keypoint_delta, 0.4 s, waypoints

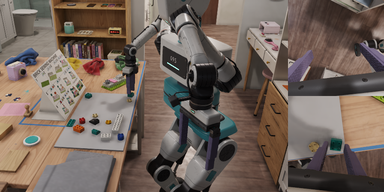R -77 814 1674, 0 100 0, 38 1 93, 43. L 163 574 748, 0 100 0, -45 0 89, 128. Base. Camera 861, 0 45 89, 100 -1 0

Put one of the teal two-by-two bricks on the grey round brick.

R500519500500499500500499500 L500500500
